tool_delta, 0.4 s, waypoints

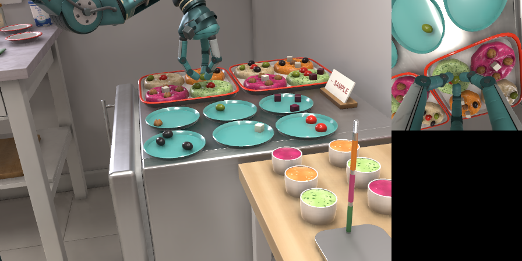R -9 322 1070, 0 100 0, -71 0 70, 16, tips 0 -17 152, 13 8 152, -14 8 152. Base. Camera 1235, -3 41 91, 100 8 0

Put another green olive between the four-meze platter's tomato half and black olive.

R477593500500500449486t500502499i497498499m504498499 B500500500
